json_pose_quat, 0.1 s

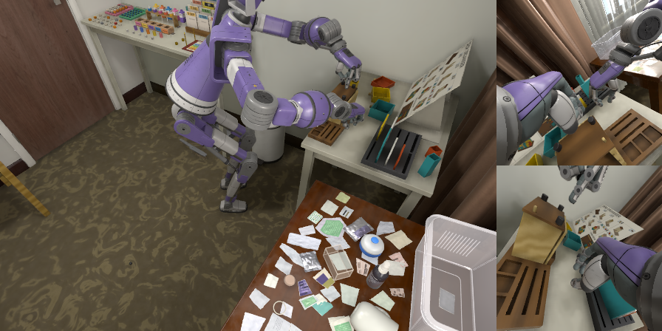R 526 -298 843, 22 14 -97, 83 50 26, 18, tips 15 30 124, 24 63 125, 6 63 126, -10 40 66. L 517 -193 952, 8 -25 -96, -61 75 -25, 0, tips 21 -44 80, 17 -47 124, 6 -44 74, -10 -41 66. Base. Camera 108 -1185 1590, 0 68 -74, 100 -4 -3
{"right": {"position": [0.526, -0.298, 0.843], "rotation": [0.061, 0.486, 0.864, 0.115], "gripper": 0.018, "thumb": [0.015, 0.030, 0.124], "index": [0.024, 0.063, 0.125], "middle": [0.006, 0.063, 0.126], "ring": [-0.010, 0.040, 0.066]}, "left": {"position": [0.517, -0.193, 0.952], "rotation": [0.004, 0.324, -0.936, 0.135], "gripper": 0.000, "thumb": [0.021, -0.044, 0.080], "index": [0.017, -0.047, 0.124], "middle": [0.006, -0.044, 0.074], "ring": [-0.010, -0.041, 0.066]}, "base": [0.000, 0.000, 0.000]}

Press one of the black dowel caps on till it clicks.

{"right": {"middle": [0.006, 0.064, 0.125]}, "left": {"position": [0.514, -0.190, 0.941], "rotation": [0.004, 0.322, -0.937, 0.135], "index": [0.017, -0.048, 0.125]}}
